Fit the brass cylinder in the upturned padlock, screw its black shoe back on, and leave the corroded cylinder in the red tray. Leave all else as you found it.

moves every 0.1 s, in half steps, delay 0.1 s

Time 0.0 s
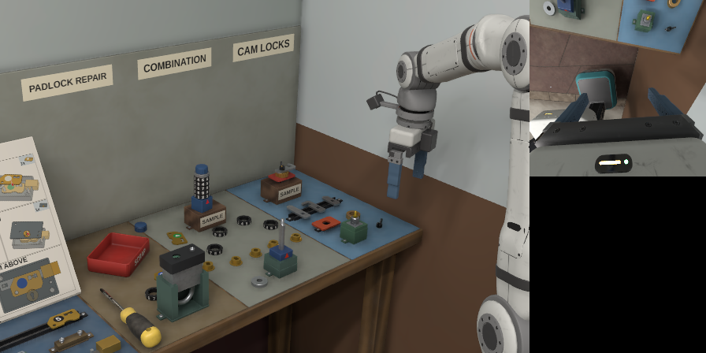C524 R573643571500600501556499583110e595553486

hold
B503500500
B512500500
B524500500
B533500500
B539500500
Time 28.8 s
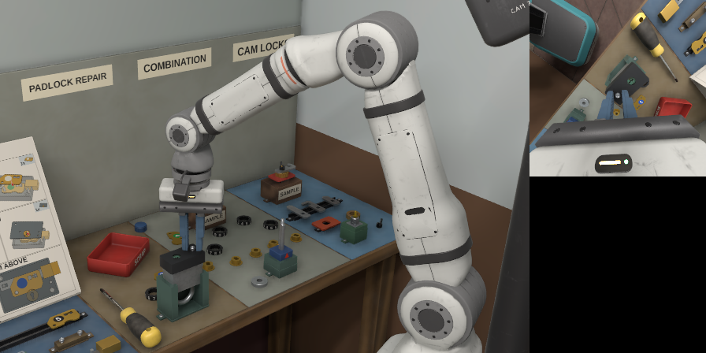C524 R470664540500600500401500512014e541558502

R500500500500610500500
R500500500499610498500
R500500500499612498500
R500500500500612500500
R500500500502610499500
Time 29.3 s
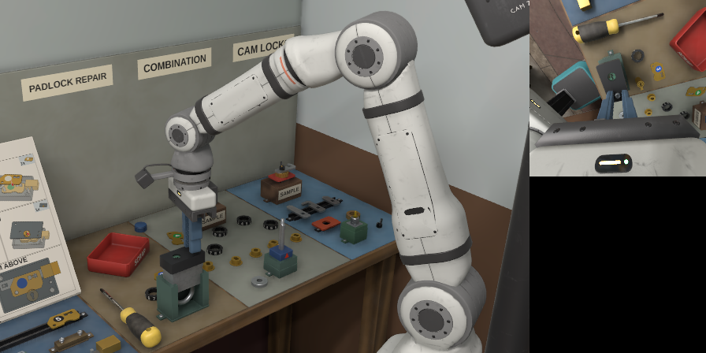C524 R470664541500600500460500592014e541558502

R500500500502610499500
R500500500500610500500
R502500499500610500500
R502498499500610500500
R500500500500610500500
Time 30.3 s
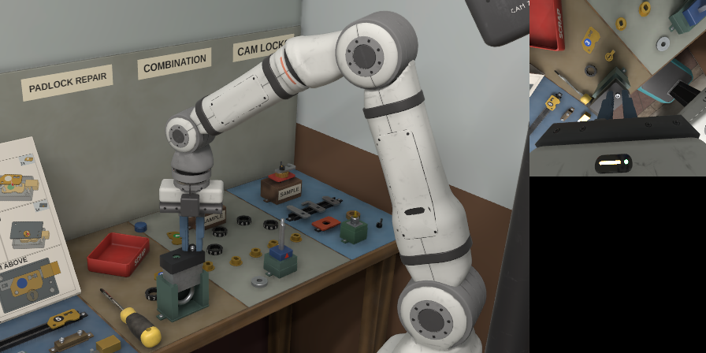C524 R470665540500600500598500481014e541558502

R500500500500610500500
R500500500500610500500
R500500500500612500500
R500498500500612500500
R500498500500610500500
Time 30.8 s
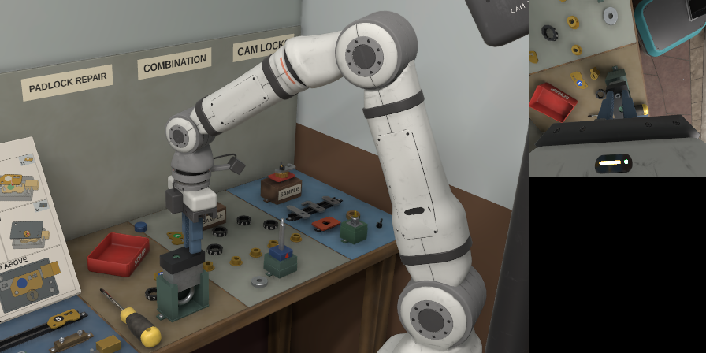C524 R470665540500600500533500405014e541558502

R500500500500600500500
R500500500500584500500
R502500499500558497500
hold
R500500500500506500500
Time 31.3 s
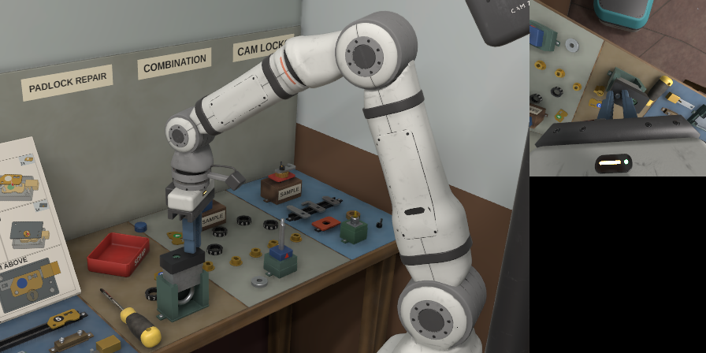C524 R470665540501600500469500405014e541558502

hold
hold
R500500500500498500485
hold
hold
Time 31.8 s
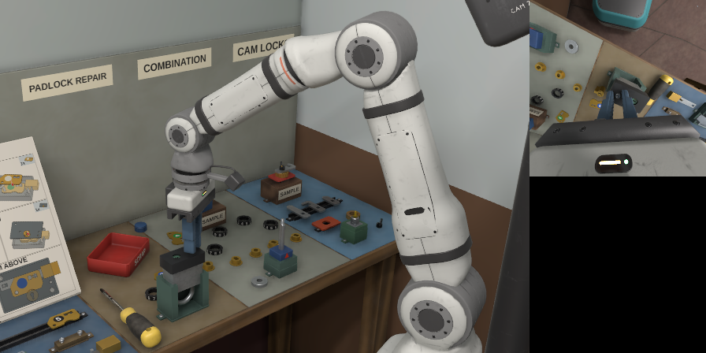C524 R470665540500600500469500405014e541558502

hold
hold
hold
hold
hold
R500498500500484500500
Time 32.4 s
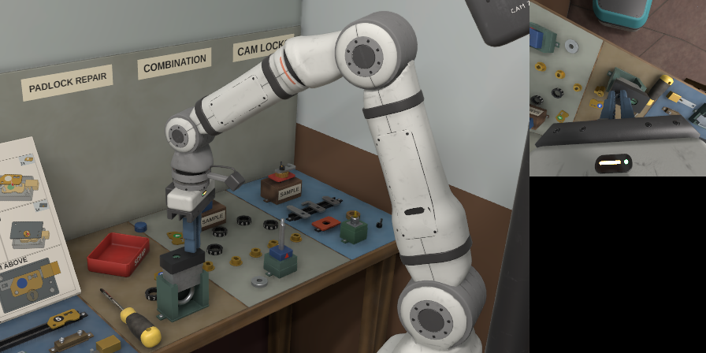C524 R470665541500600500469500405008e541558502

R500498500500454500500
R500498500500424500500
R500498500498404501500
R500498500498394501500
R500498500498390501500
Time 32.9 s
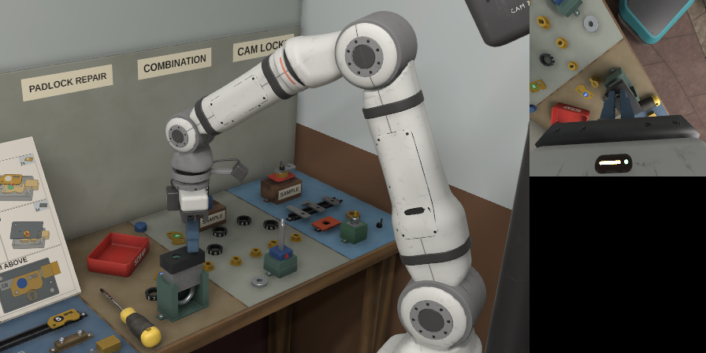C524 R470665541500600500540500408008e541558502

R500498500498390501500
R500498500500390500500
R500498500500390500500
R500498500498390501500
R500498500498390501500
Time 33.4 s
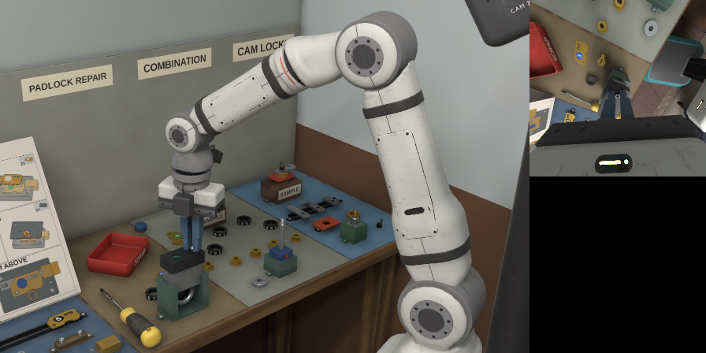C524 R470665541500600500599500487008e541558502

R500498500500390500500
R500498500500390500500
R500498500500390500500
R500498500500390500500
R502498499498390501500
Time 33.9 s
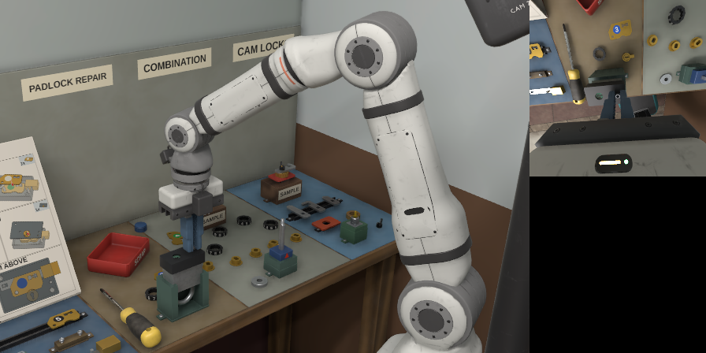C524 R470664541500600500561500579008e541558502

R502496499498388501500
R502496499498388501500
R500496500500390500500
R500496500500390500500
R500494500498390501500
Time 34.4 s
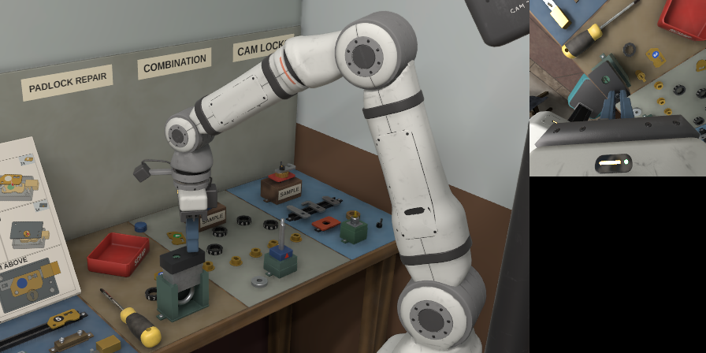C524 R470664541500600500463500593008e541558502

R500494500498390501500
R500494500501390502500
R502494499501390502500
R502494499500398500500
R500496500498412501500
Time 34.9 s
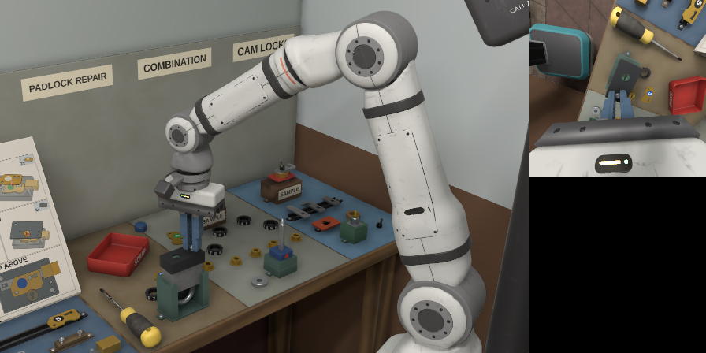C524 R470664540500600501402500518008e541558502

R500496500498438501500
R502494499500472500500
R502494499
hold
hold
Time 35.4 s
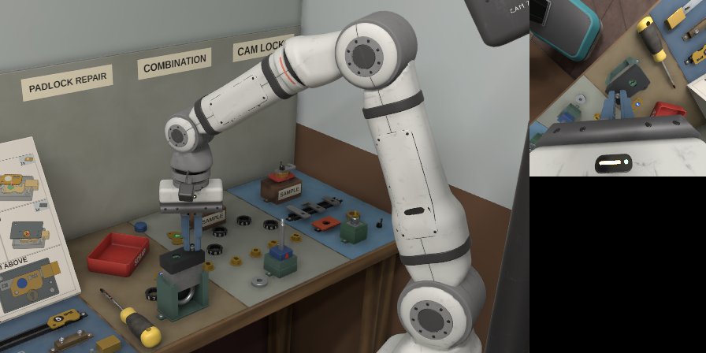C524 R470664540500600500401501490008e541558502

R500496500500500500510
R500496500500500500507
hold
hold
R501502502500516500500
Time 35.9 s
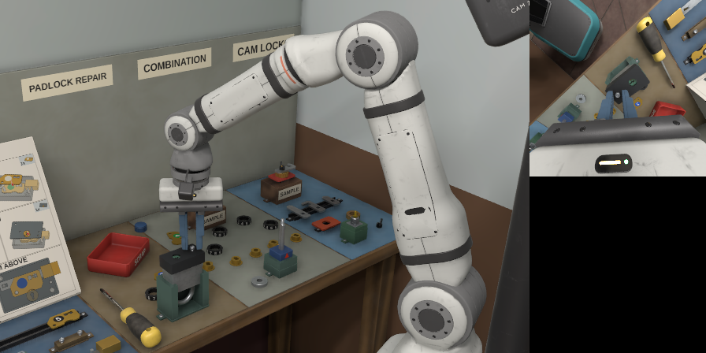C524 R470664540500600500401500490015e541558502

R501502502500546500500
R502502499500576500500
R500502497500596500500
R500500500500606500500
R500500500500610500500
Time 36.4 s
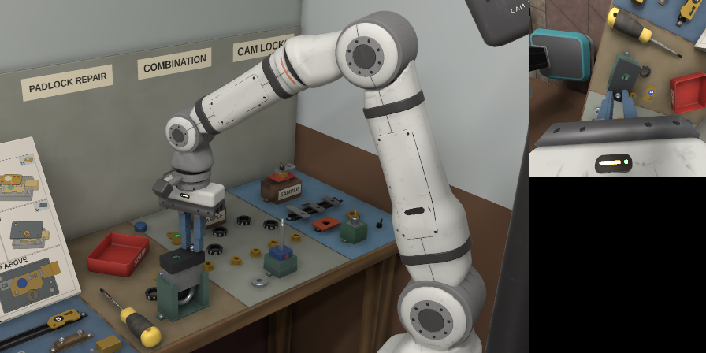C524 R470664540500600500418500558015e541558502

R500500500500610500500
R500500500500610500500
R500500500500610500500
R500500500500610500500
R500498500499610498500
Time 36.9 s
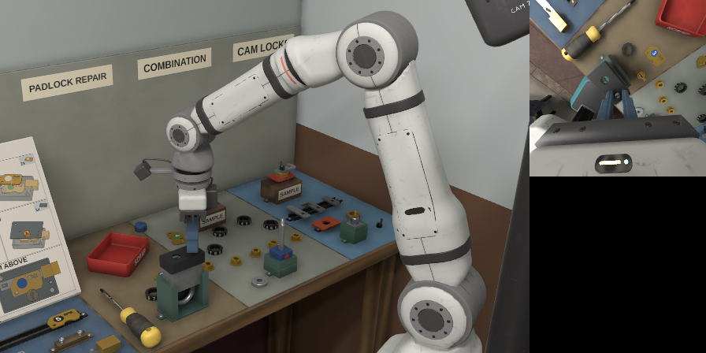C524 R470664541499600500508500600015e541558502

R500498500499610498500
R500500500502610499500
R502500499502610499500
R502500499500612500500
R500500500500612500500
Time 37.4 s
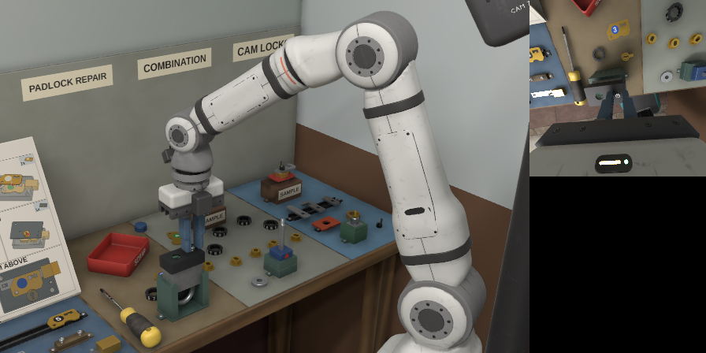C524 R470664540500600500590500543015e541558502

R500500500500610500500
R500500500500610500500
R500500500500610500500
R500500500500610500500
R500500500500610500500
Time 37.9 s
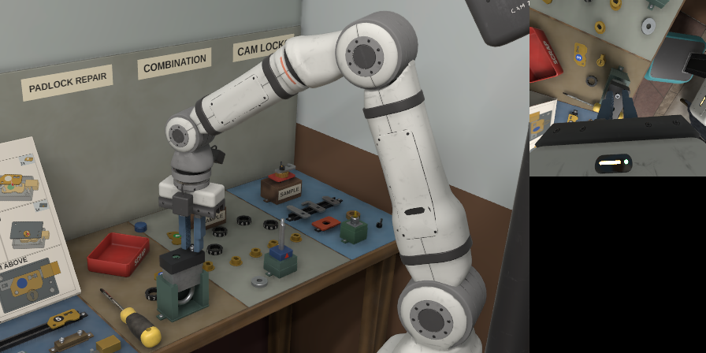C524 R470664540500600500583500444015e541558502

R500498500500610500500
R500498500500610500500
R500500500500610500500
R500500500500602500500
R500500500502588499500
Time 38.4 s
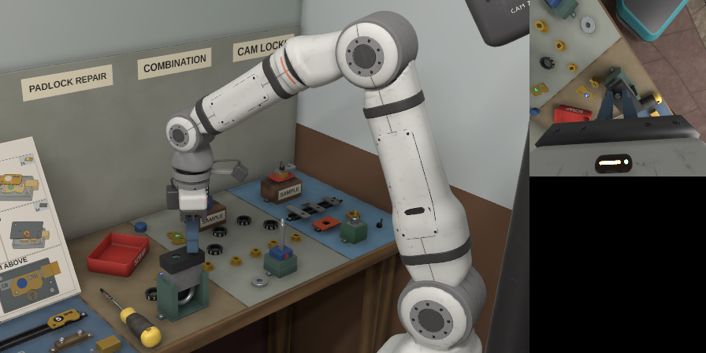C524 R470664541500600500497500400015e541558502

R500500500502562499500
R500500500500528500500
hold
R502498499500500500500
hold
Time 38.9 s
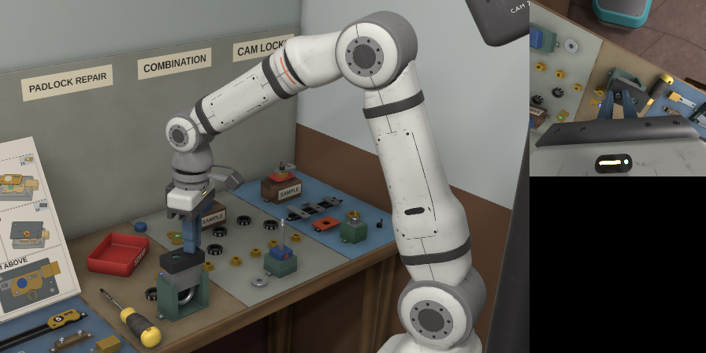C524 R470664541500600500469500405015e541558502

R500500500
hold
hold
R500502500
hold
hold
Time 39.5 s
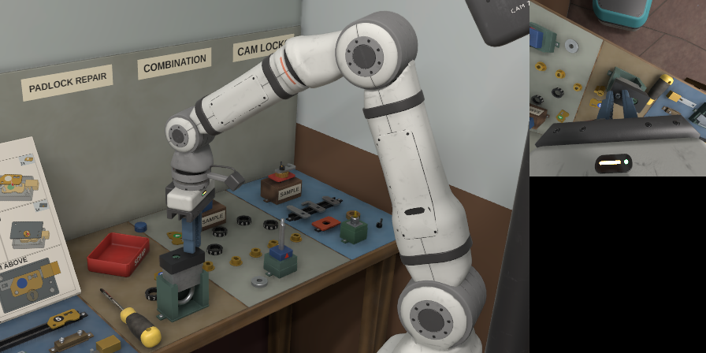C524 R470665541500600500469500405015e541558502

hold
R500500500500500500485
hold
hold
R500498500
hold
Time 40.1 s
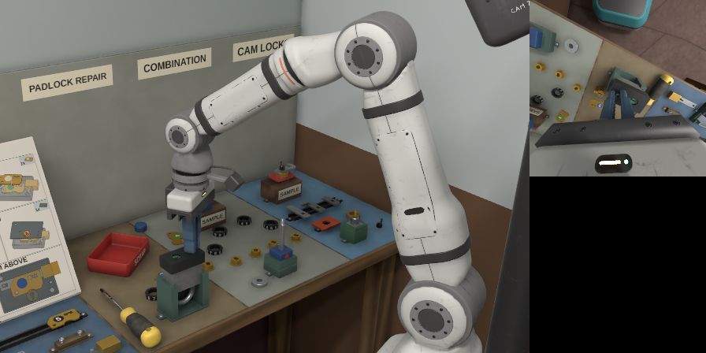C524 R470665541500600500469500405008e541558502

hold
R500498500500496500500
R500498500500476500500
R500498500500452500500
R500498500500422500500
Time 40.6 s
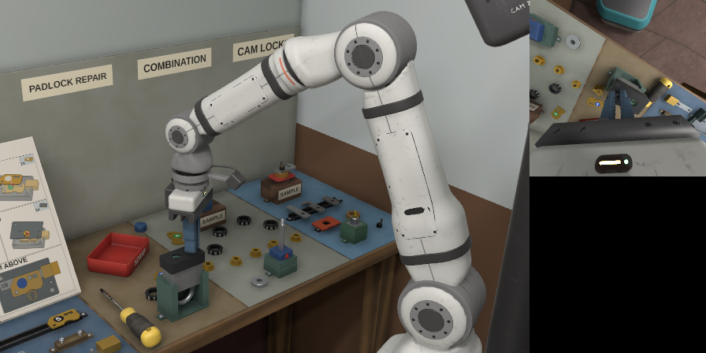C524 R470665541500600500487500401008e541558502

R500498500498400501500
R500498500498392501500
R500498500500390500500
R500498500500390500500
R500498500498390501500
